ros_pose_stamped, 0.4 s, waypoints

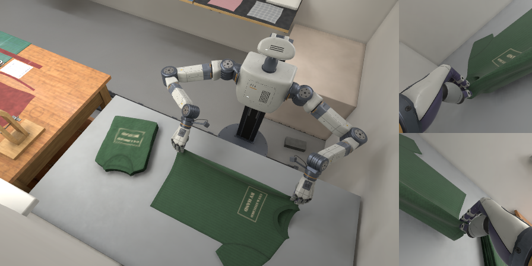R 595 -261 123, 17 0 -99, 99 0 17, 0, tips 15 37 125, 22 50 126, 6 50 126, -12 47 121, -27 49 109. L 594 355 126, 16 0 -99, -99 0 -16, 0, tips 16 -37 125, 22 -52 126, 2 -50 125, -12 -47 121, -28 -48 109. Base. Camera 1159 61 1299, -50 -20 -84, -42 90 4
right_pose: {position: {x: 0.5949, y: -0.2611, z: 0.1235}, orientation: {x: 0.705, y: 0.704, z: 0.059, w: 0.062}}
right_gripper: {position: 0.0000}
right_thumb: {thumb_x: 0.0150, thumb_y: 0.0373, thumb_z: 0.1246}
right_index: {index_x: 0.0221, index_y: 0.0503, index_z: 0.1257}
right_middle: {middle_x: 0.0058, middle_y: 0.0495, middle_z: 0.1260}
right_ring: {ring_x: -0.0124, ring_y: 0.0469, ring_z: 0.1212}
right_little: {little_x: -0.0271, little_y: 0.0486, little_z: 0.1092}
left_pose: {position: {x: 0.5942, y: 0.3553, z: 0.1257}, orientation: {x: -0.704, y: 0.706, z: -0.056, w: 0.056}}
left_gripper: {position: 0.0000}
left_thumb: {thumb_x: 0.0158, thumb_y: -0.0366, thumb_z: 0.1253}
left_index: {index_x: 0.0218, index_y: -0.0522, index_z: 0.1262}
left_middle: {middle_x: 0.0019, middle_y: -0.0501, middle_z: 0.1255}
left_ring: {ring_x: -0.0124, ring_y: -0.0465, ring_z: 0.1211}
left_little: {little_x: -0.0276, little_y: -0.0485, little_z: 0.1093}
base: {forward: 0.0000, left: 0.0000, turn_left: 0.000}

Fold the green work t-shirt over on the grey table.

right_pose: {position: {x: 0.5572, y: -0.2618, z: 0.0947}, orientation: {x: 0.703, y: 0.704, z: 0.071, w: 0.075}}
right_thumb: {thumb_x: 0.0208, thumb_y: 0.0790, thumb_z: 0.1004}
right_index: {index_x: 0.0178, index_y: 0.0255, index_z: 0.1128}
right_middle: {middle_x: 0.0048, middle_y: 0.0364, middle_z: 0.1187}
right_ring: {ring_x: -0.0124, ring_y: 0.0472, ring_z: 0.1216}
right_little: {little_x: -0.0275, little_y: 0.0493, little_z: 0.1092}
left_pose: {position: {x: 0.5565, y: 0.3556, z: 0.0964}, orientation: {x: -0.699, y: 0.708, z: -0.070, w: 0.069}}
left_thumb: {thumb_x: 0.0215, thumb_y: -0.0810, thumb_z: 0.1000}
left_index: {index_x: 0.0178, index_y: -0.0251, index_z: 0.1119}
left_middle: {middle_x: 0.0050, middle_y: -0.0378, middle_z: 0.1185}
left_ring: {ring_x: -0.0124, ring_y: -0.0471, ring_z: 0.1216}
left_little: {little_x: -0.0275, little_y: -0.0492, little_z: 0.1092}
